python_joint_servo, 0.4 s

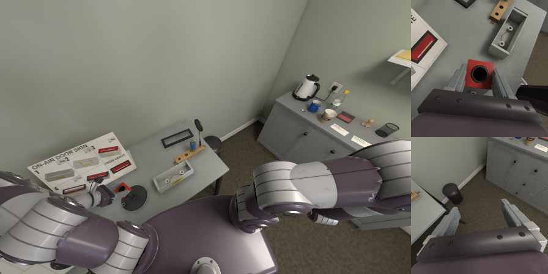R joints 109 1 44 130 96 49 -1, 143 -461 312, 67 -38 -64, -41 -91 10, 94. L joints 54 40 35 96 68 43 12, 354 351 171, 42 -49 -76, -76 -65 0, 55. Torso joints 853. Base. Camera 12 -20 922, 59 -16 -79, -27 -96 0
right.servo_j([1.905, 0.020, 0.768, 2.261, 1.672, 0.858, -0.013])
right.gripper.move(0.094)
left.servo_j([0.935, 0.697, 0.620, 1.681, 1.188, 0.747, 0.208])
left.gripper.move(0.055)
torso.move(0.853)
base.move(0.000, 0.000, 0.000)

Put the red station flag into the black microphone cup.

right.servo_j([1.905, 0.019, 0.768, 2.261, 1.672, 0.858, -0.013])
left.servo_j([0.932, 0.697, 0.621, 1.682, 1.191, 0.741, 0.210])
left.gripper.move(0.072)
